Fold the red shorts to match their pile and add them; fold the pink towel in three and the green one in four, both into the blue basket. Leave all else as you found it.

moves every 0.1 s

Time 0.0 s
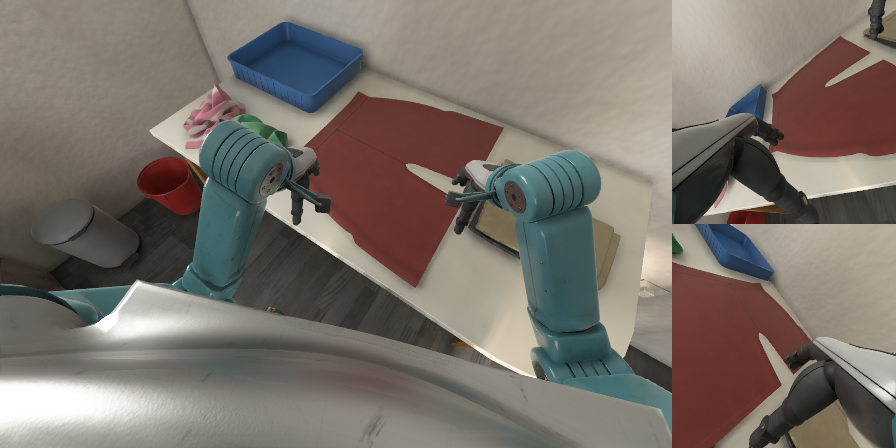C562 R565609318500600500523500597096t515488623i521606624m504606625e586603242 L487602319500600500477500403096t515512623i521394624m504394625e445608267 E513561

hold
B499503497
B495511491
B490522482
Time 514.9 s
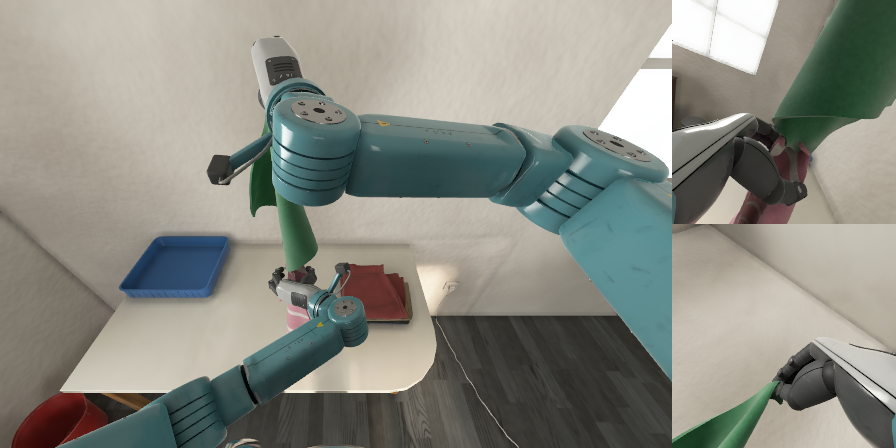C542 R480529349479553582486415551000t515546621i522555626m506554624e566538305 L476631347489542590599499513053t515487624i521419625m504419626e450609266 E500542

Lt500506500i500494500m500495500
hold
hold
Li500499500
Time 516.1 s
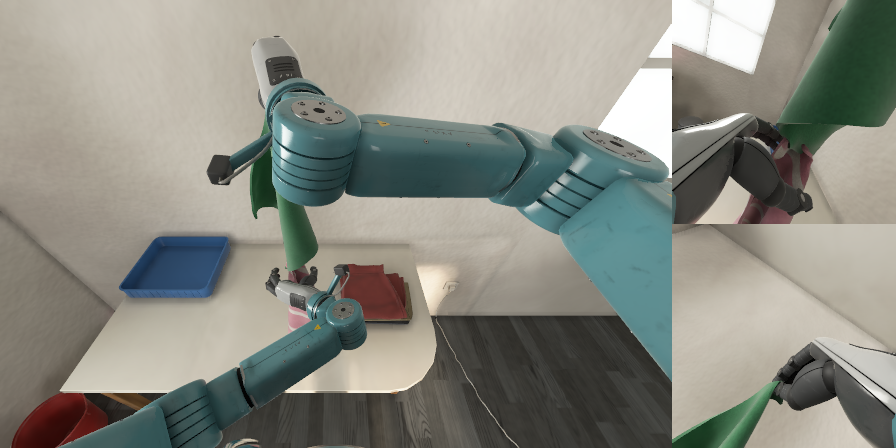C542 R480529349479553582486415551000t515546621i522555626m506554624e566538305 L476631346492543590600500509078t515500624i521407625m504406626e449609265 E500542

L497492482500510501500t500504500i500496500m500496500e481512476
L496490478500510500500e480512473
L496490479500510500500t500505500i500495500m500496500e478509477
L496492484500510500500e475505484
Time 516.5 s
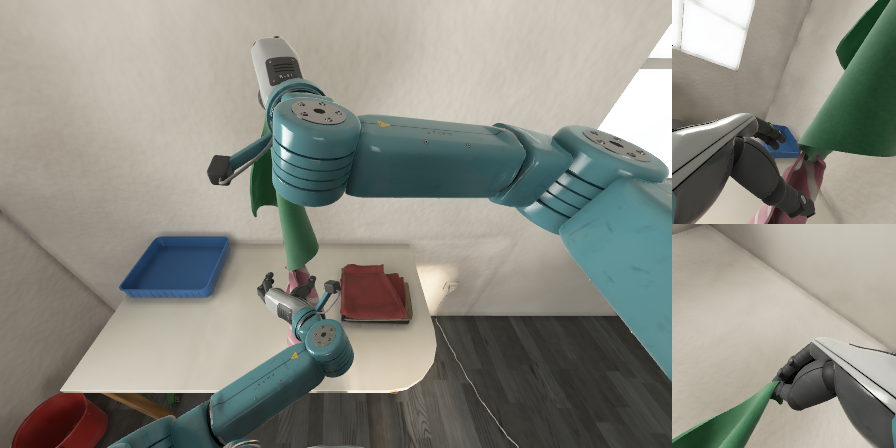C542 R480529349479553582486415551000t515546621i522555626m506554624e566538305 L475627337505543590600500494088t515505624i521401625m504402626e440614255 E500542

R500500501500499500500 L495495491501513500500
R500500500 L493497496501515500500e469500487
R500500499500498500500 L491498498500516500500e469500483
R500499498 L490497498500516500500
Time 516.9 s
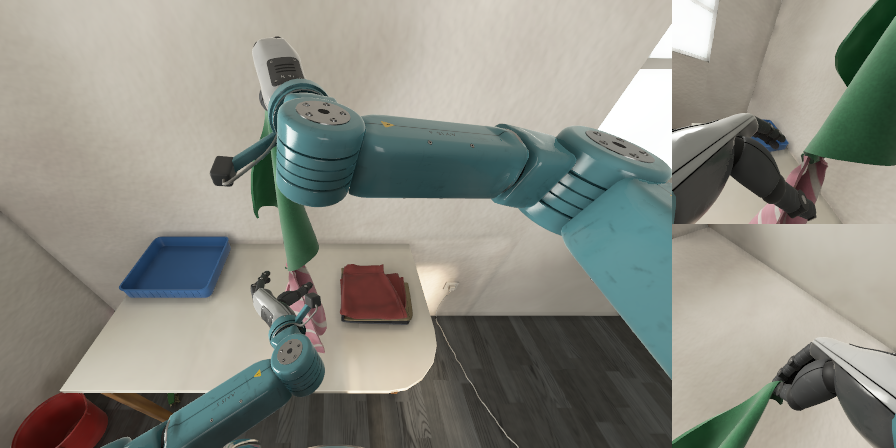C542 R480530349477553582485415551000t515546621i522555626m506554624e567539305 L473625335525543587596500473091t515506624i521400625m504401626e428615249 E500542

R500499497500498500500 L489497498500516500500
R500499497 L488498499500516500500
R500500497500498500500 L487498500500516500500
R500500497 L486498500501516500500
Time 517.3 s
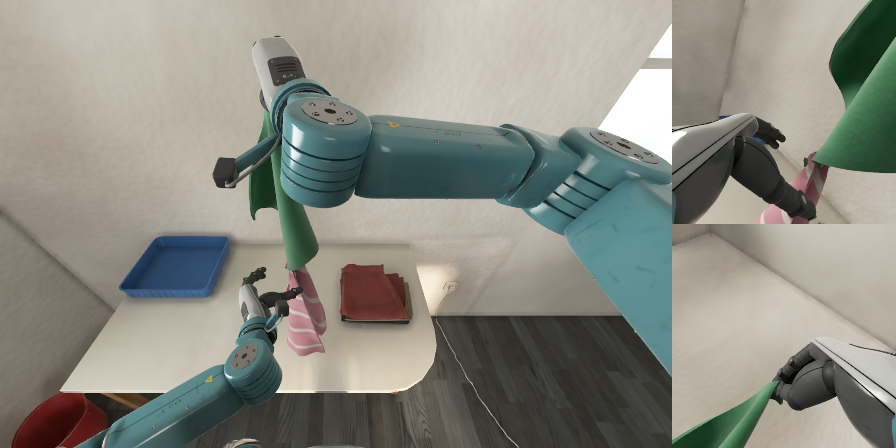C542 R480529348475553581484415550000t515546621i522555626m506554624e568539305 L469624335544543579587500451091t515506624i521400625m504401626e411610246 E500542

R500500496500499500500 L486498500501517500500
R501500496500499500500 L487498500500517500500
R501500496500498500500 L488498500500516500500e463473501
R500500496 L488499501500516500500
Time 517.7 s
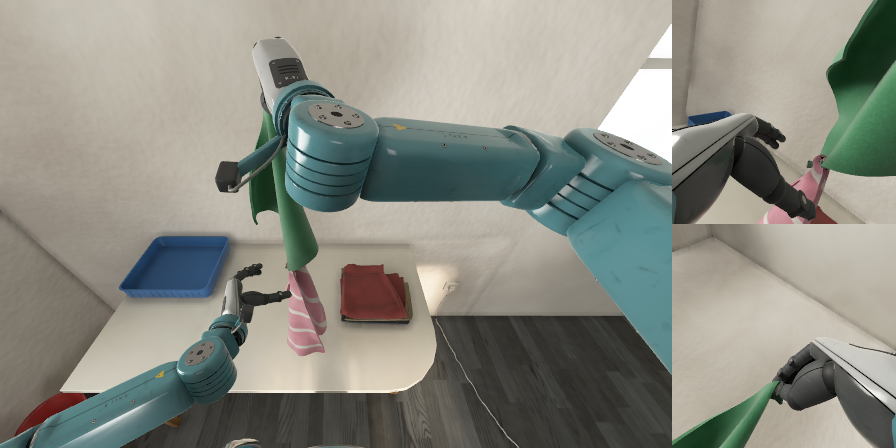C542 R480529346474553581483415550000t515546621i522555626m506554624e569539305 L464624334562542566573500431091t515506624i521400625m504401626e395600246 E500542

R500500497499498500500 L489500501500516500500
R500500497 L491500501499516500500
R501500496500498500500 L493499501500517500500e483482496
R500499496 L495499502500517500500e488487494
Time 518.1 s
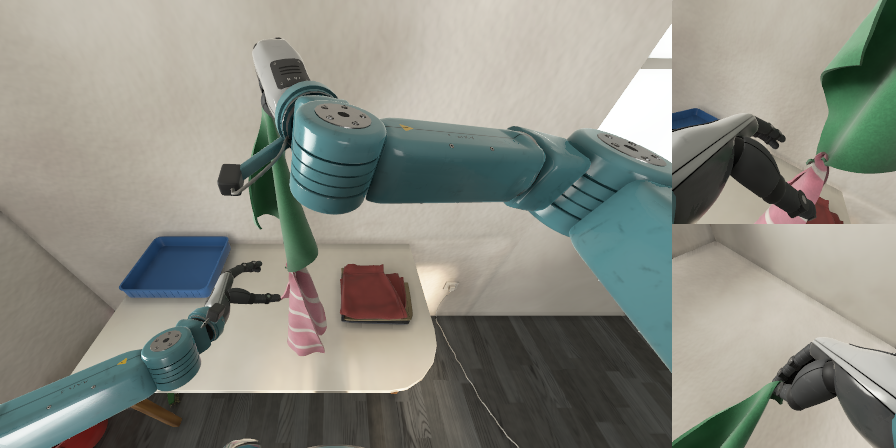C542 R480529345472553580482415550000t515546621i522555626m506554624e570539305 L461624334576543549554500416091t515506624i521400625m504401626e385590245 E500542

R500499497 L497500502500517500500e490488498
R500500497500498500500 L499500503500517500500
R500500497 L499500504500517500500
R500500498500498500500 L499500505500517500500
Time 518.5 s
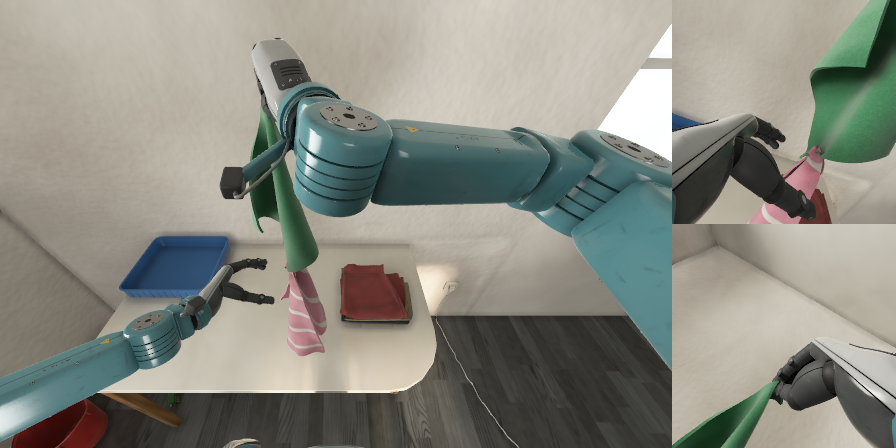C542 R480529343470553579481415550000t515546621i522555626m506554624e570539305 L461623335586543529532500405091t515506624i521400625m504401626e381585246 E500542

R501500498 L499500506500517500500
R501500497500499500500 L499499507500517500500
R500499497500499500500 L500499508500517500500
R500500497500498500500 L500500509500517500500
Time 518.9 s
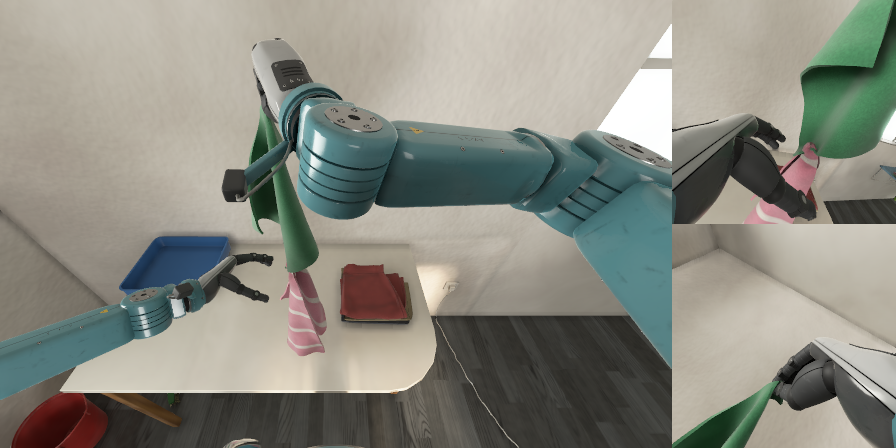C542 R480529342469553579480415549000t515546621i522555626m506554624e571540305 L461623337590542507507500400091t515506624i521400625m504401626e380578255 E500542

R500500498 L500500509500517500500
R501500498500499500500 L500500510500517500500
R500499497500498500500 L500500510500517500500
R500500497 L501500511500517501500
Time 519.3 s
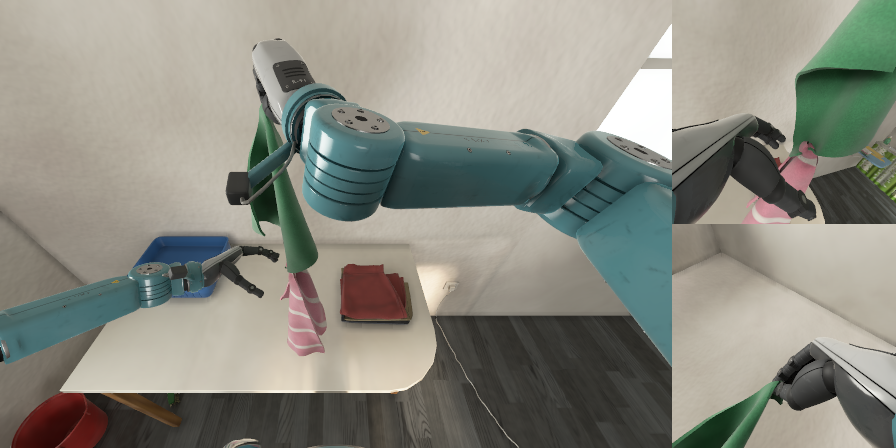C542 R480529341467553578479415549000t515546621i522555626m506554624e572540305 L461623340589542484482500402091t515506624i521400625m504401626e383575265 E500542

R500500497500498500500 L502500511500517501500
R500500497e503498500 L502500512500517500500
R501500497500499500500e503496499 L501500512500517500500e527504529
R501500498500499500500 L502500513500517500500e532505531
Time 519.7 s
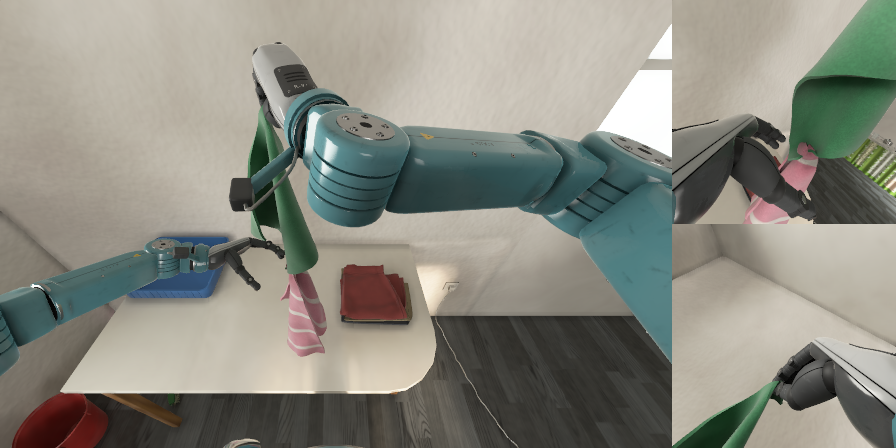C542 R480530340466553578478415548000t515546621i522555626m506554624e573539305 L461624344582542462458500409091t515506624i521400625m504401626e392575277 E500542

R500500498500498500500 L502501513499517501500
R500498498 L502499512500516501500
L502499507500510500500
R501500499 L501500502500504500500
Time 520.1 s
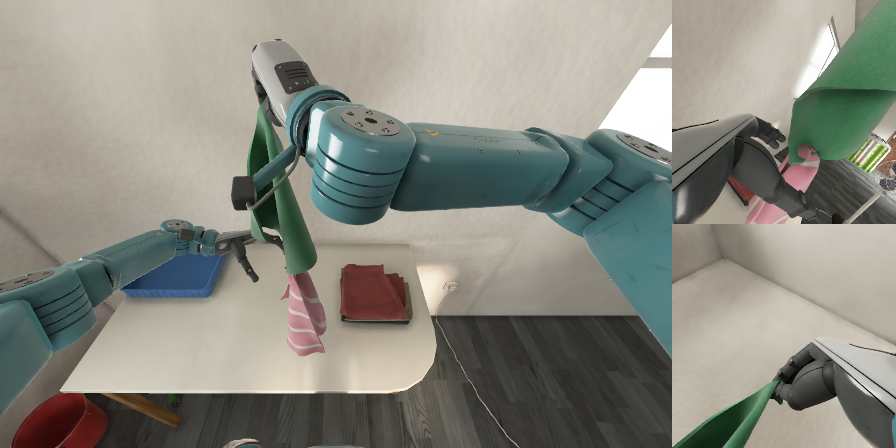C542 R480529339465553577478415548000t515546621i522555626m506554624e573539304 L462623348574542448442500418091t515506624i521400625m504401626e408576289 E500542

hold
hold
hold
hold
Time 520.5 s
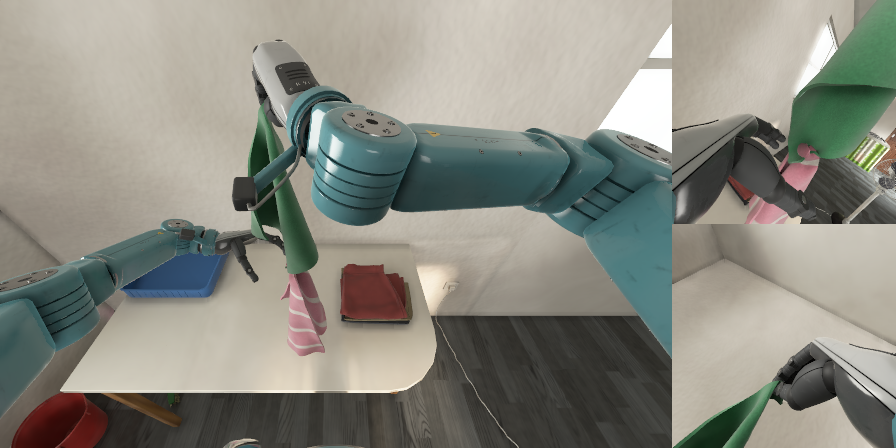C542 R480529339465553577478415548000t515546621i522555626m506554624e574539305 L462623348574542448442500418091t515506624i521400625m504401626e409576290 E500542

hold
L501501501
hold
L500500500
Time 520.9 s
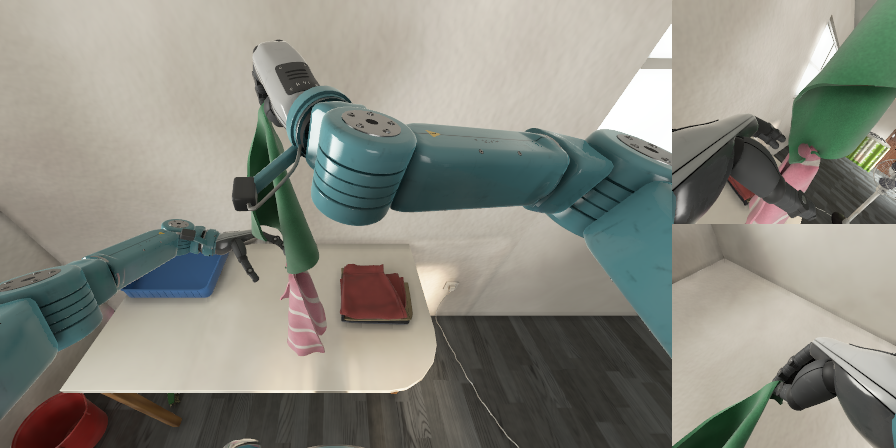C542 R480529339465553577478415548000t515546621i522555626m506554624e574539304 L462624348574542448442500418091t515506624i521400625m504401626e409576290 E500542

hold
hold
hold
hold
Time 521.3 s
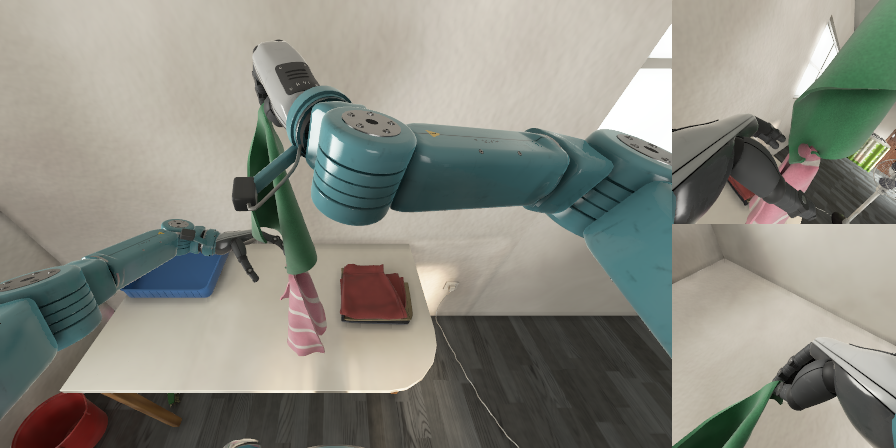C542 R480529339465553577478415548000t515546621i522555626m506554624e574539304 L462623348574542448442500418091t515506624i521400625m504401626e409576290 E500542

hold
hold
Re495517500
R499500499e489536501
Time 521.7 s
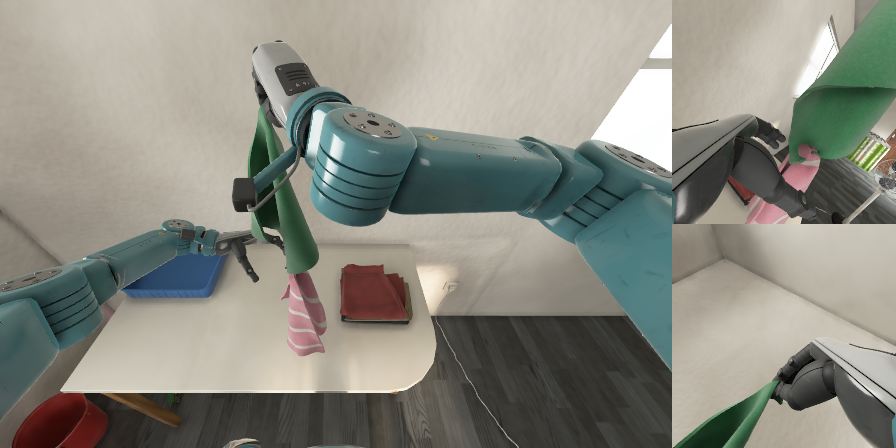C542 R480530339465553577478415548000t515546621i522555626m506554624e573542305 L462624348574542448442500418091t515506624i521400625m504401626e410576290 E500542

Re485545499
Re482545496
Re480543493
Re477542490
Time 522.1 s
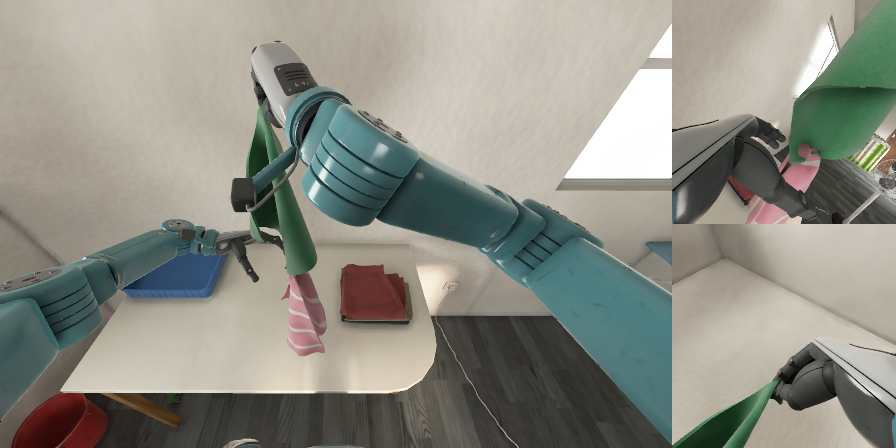C542 R480530339465553577478415548000t515546621i522555626m506554624e566561303 L462624348574542448442500418091t515506624i521400625m504401626e409576290 E500542

Re474542487
R500499500e472538485
Re470535482
Re476525485
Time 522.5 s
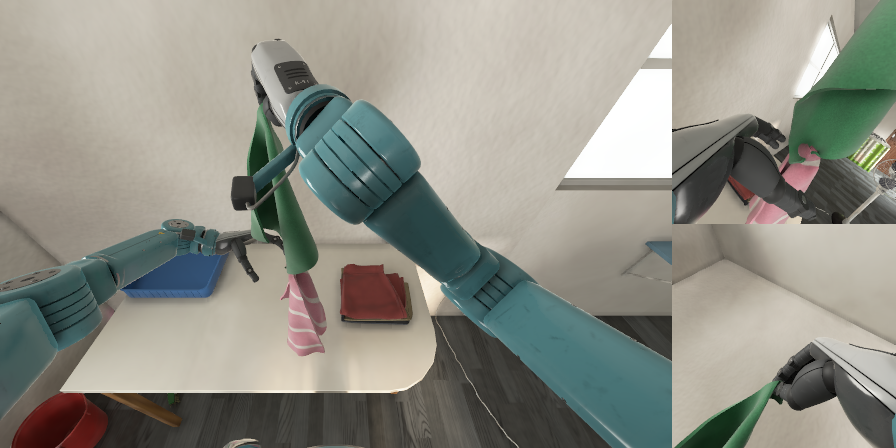C542 R480529339465553577478415548000t515546621i522555626m506554624e554576297 L462624348574542448442500418091t515506624i521400625m504401626e409576290 E500542

hold
hold
R501500500
hold
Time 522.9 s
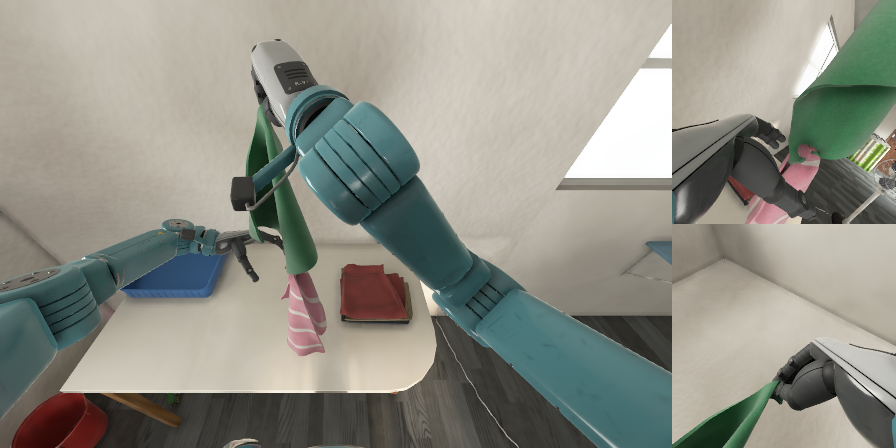C542 R480529339465553577478415548000t515546621i522555626m506554624e551579295 L462623348574542448442500418091t515506624i521400625m504401626e409576290 E500542

hold
hold
hold
hold
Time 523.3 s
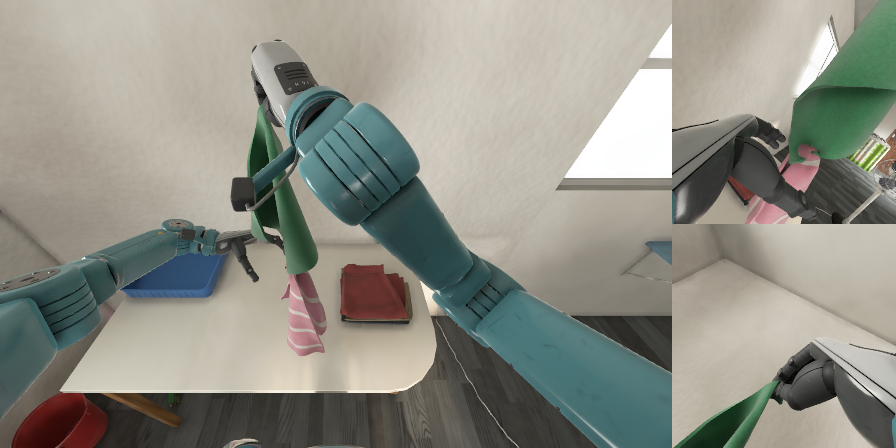C542 R480529339465553577478415548000t515546621i522555626m506554624e551579295 L462623348574542448442500418091t515506624i521400625m504401626e409576290 E500542

hold
hold
hold
hold
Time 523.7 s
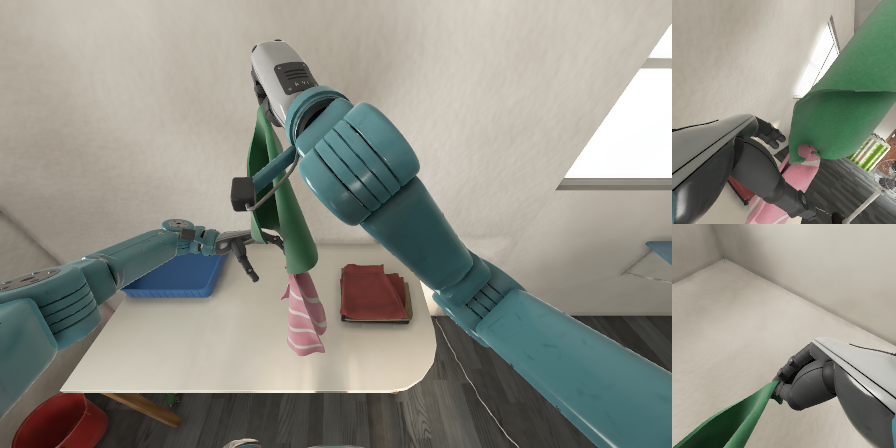C542 R480529339465553577478415548000t515546621i522555626m506554624e551579295 L462623348574542448442500418091t515506624i521400625m504401626e409576290 E500542

hold
hold
L492503499500495500500t500499500i500501500
L485507498500490500500t500496501i500502501m500501500
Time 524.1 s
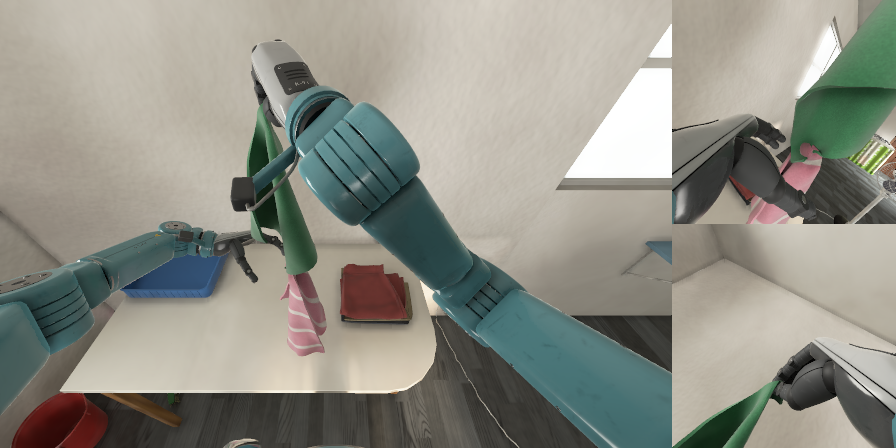C542 R480529339465553577478415548000t515546621i522555626m506554624e551579295 L460624348576543451446500416089t515505625i521401626m504401626e407576289 E500542

L481509498500488500500t501483502i499511502m501505500
L482508498500488499500t500496500i500504500m500504500
L484509498500488499500i500500499m500504500
L486510498500488500500t500504499i500498499m500504500
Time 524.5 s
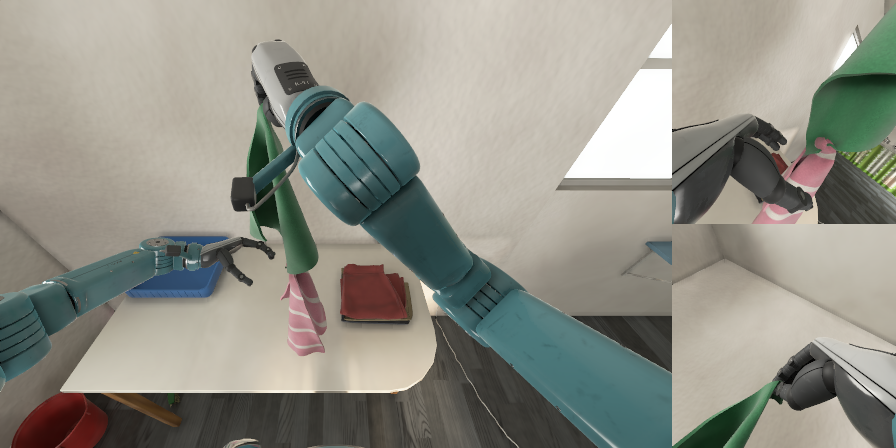C542 R480529339465553577478415548000t515546621i522555626m506554624e551579295 L454628348583542463460500409078t515498625i521406626m504405626e398578281 E500542

L487511498500488500500t500500499i500502499m500504500
L488511498499488499500t500498500m500505500
L490512498499488499500t500497500i500503500m500505500
L493512498500488500500t500496500i500505500m500505500
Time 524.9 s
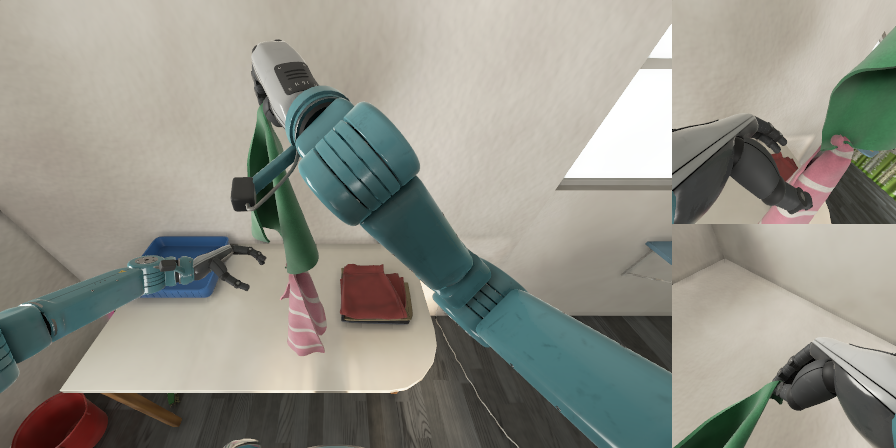C542 R480529339465553577478415548000t515546621i522555626m506554624e551579295 L449633348589541480478499402072t515497625i521409625m504412626e392580274 E500542

L495512497500488500500i500505500m500504500
L497512497500488499500t500495500i500504500m500505500
L499514497500487499500t500497500i500505500m500504500
L501516496500485499500t500495500i500505500m500505500
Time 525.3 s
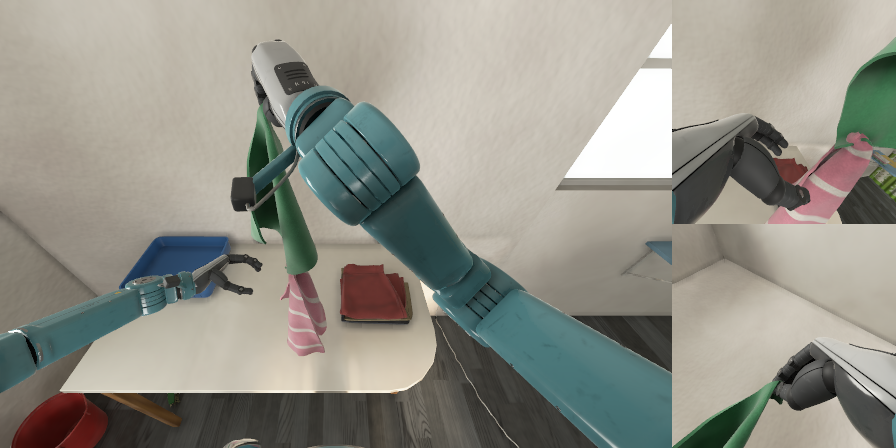C542 R480529339465553577478415548000t515546621i522555626m506554624e551579295 L448639347591540497497500400061t515492625i521416625m504417626e389583266 E500542

L502518495501484499500t500497500i500505500m500504500
L503519494501484499500t500495500i500505500m500506500
L504520494500484499500i500505500
L505521494500483499500t500494500i500505500m500506500
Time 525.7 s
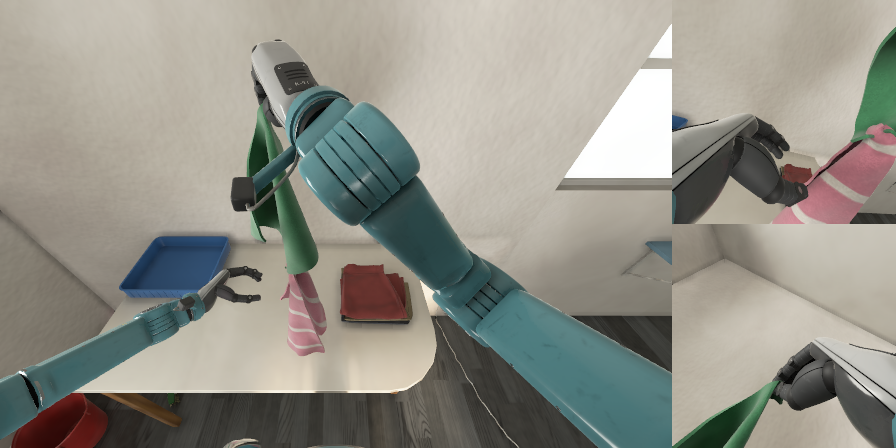C542 R480529339465553577478415548000t515546621i522555626m506554624e551579295 L449647346590539519520500402050t515487625i521422625m504424626e390592256 E500542

L506521494500483499500i500505500
L506520493500484499500t500494500i500505500m500505500
L506518494501484500500i500505500
L506516494501483500500t500495500i500505500m500505500
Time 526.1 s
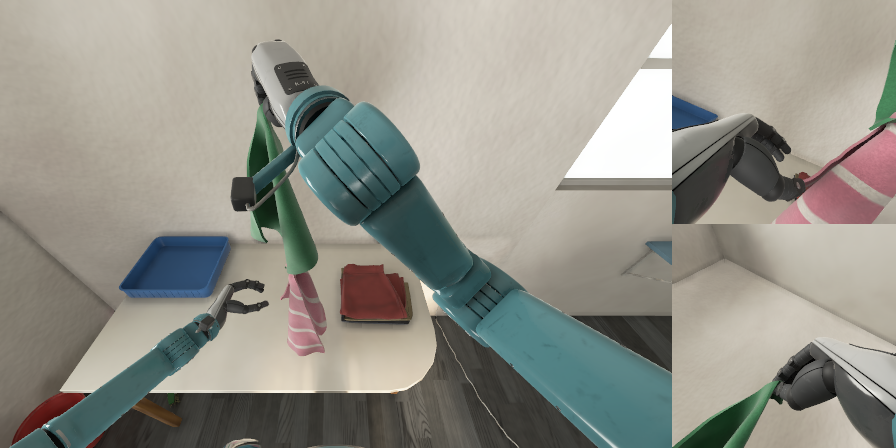C542 R480529339465553577478415548000t515546621i522555626m506554624e551579295 L451655344583538540543500410038t515481625i521428625m504429626e400605243 E500542

L507513495500483499500t500495500i500505500
L507511497500485499500t500494500
L506508499500490500500t500495500
L506506502500496500500t500493498i500505499m500503499
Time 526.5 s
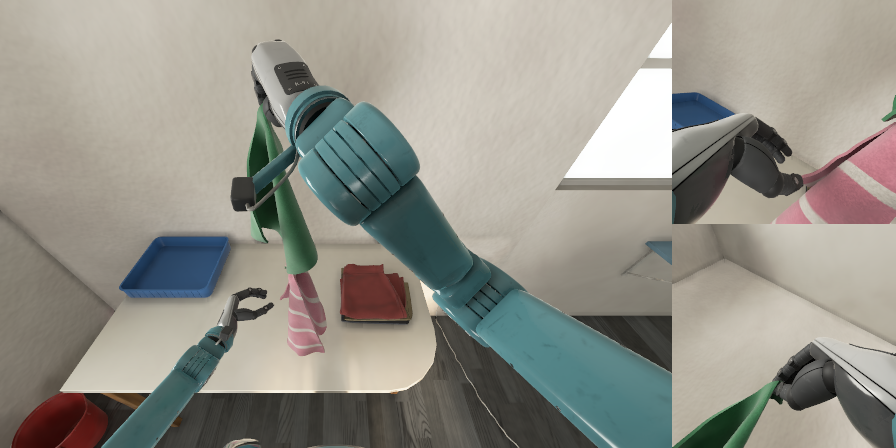C542 R480529339465553577478415548000t515546621i522555626m506554624e551579295 L453659344575538554558500419028t515475625i521432625m504432626e416614233 E500542

L507504505t500498500i500501500m500500499
L507502506
L505501504m500499500
Li500499500
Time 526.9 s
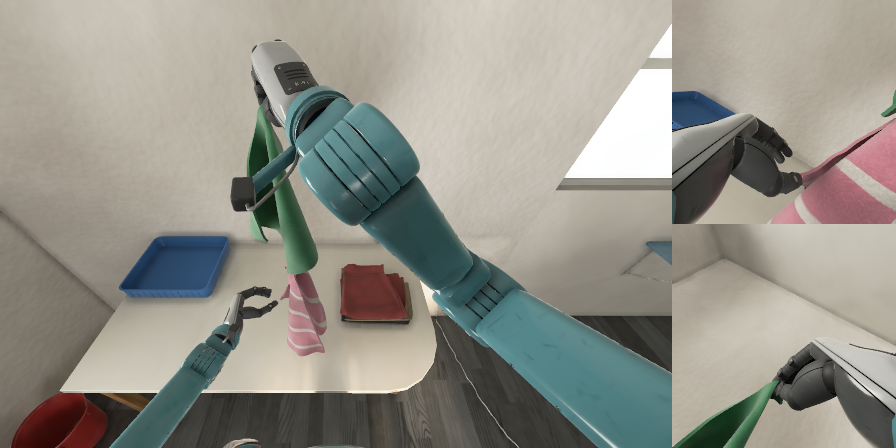C542 R480529339465553577478415548000t515546621i522555626m506554624e551579295 L456660345575538554558500419026t515474625i521433625m504433625e420615235 E500542

hold
hold
hold
hold
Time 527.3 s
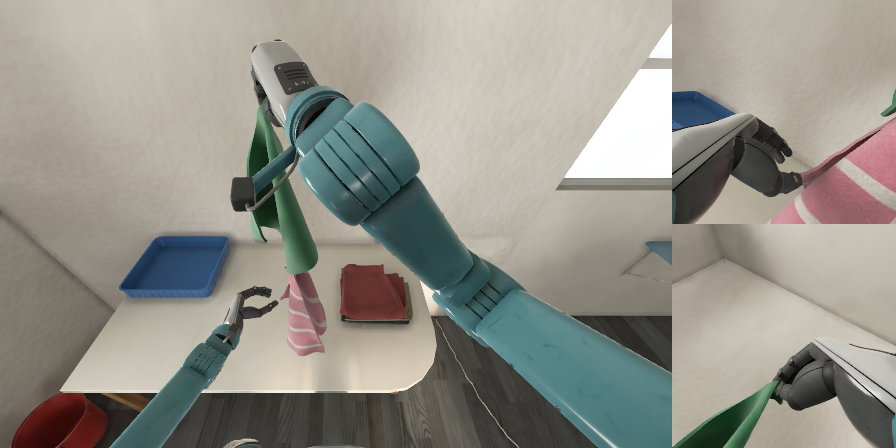C542 R480529339465553577478415548000t515546621i522555626m506554624e551579295 L456660345575538554558500419026t515474625i521433625m504433625e420615235 E500542

hold
L499500499
hold
hold
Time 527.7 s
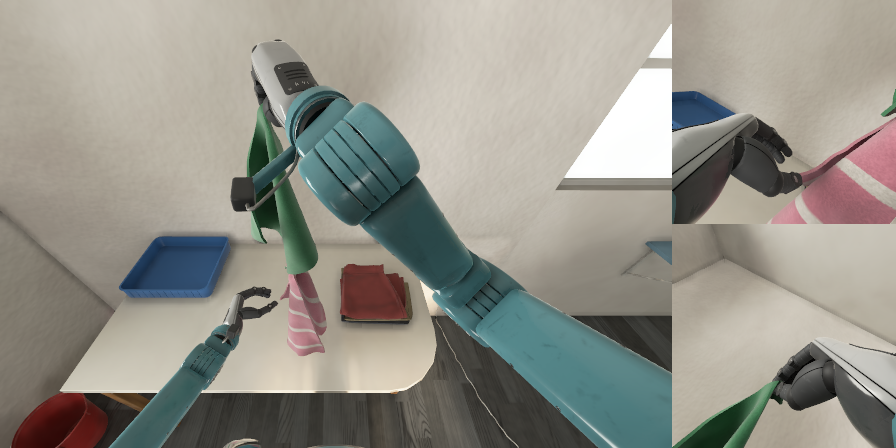C542 R480529339465553577478415548000t515546621i522555626m506554624e551579295 L456660345575538554558500419026t515474625i521433625m504433625e419615235 E500542

hold
L503501500i500499500m500499500
L506502501t500501499i500498500m500498500
L508502501
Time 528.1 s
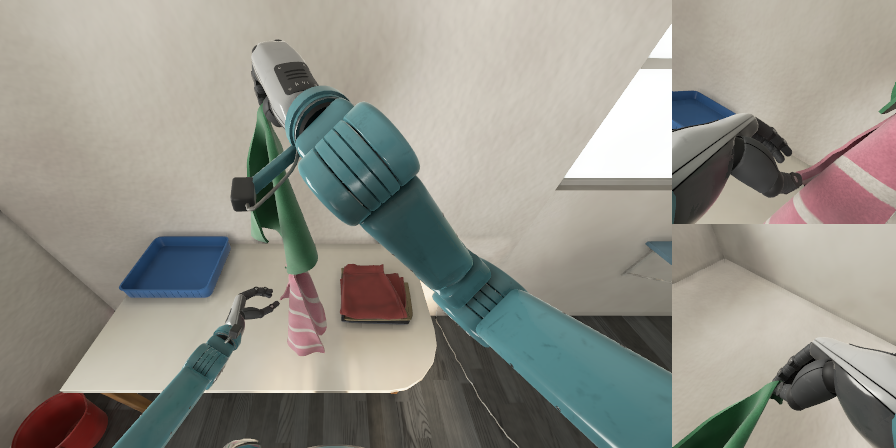C542 R480529339465553577478415548000t515546621i522555626m506554624e551579295 L457660345575538554558500419028t515474624i521432625m504431625e421615235 E500542

L508502501t500501500
L509503503
L510504506
L512505508
